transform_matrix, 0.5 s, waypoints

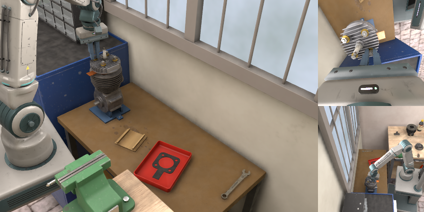R 416 228 279, 0 1 -100, -100 5 0, 12. Base. Camera -38 -881 943, 45 65 -61, 83 -56 2
matrix: -0.052 -0.999 0.001 0.416 -0.999 0.052 0.008 0.228 -0.008 0.000 -1.000 0.279; gripper: 0.012
base: 0.000 0.000 0.000

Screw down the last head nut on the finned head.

matrix: -0.310 -0.951 -0.004 0.416 -0.951 0.310 0.010 0.229 -0.008 0.007 -1.000 0.280; gripper: 0.027
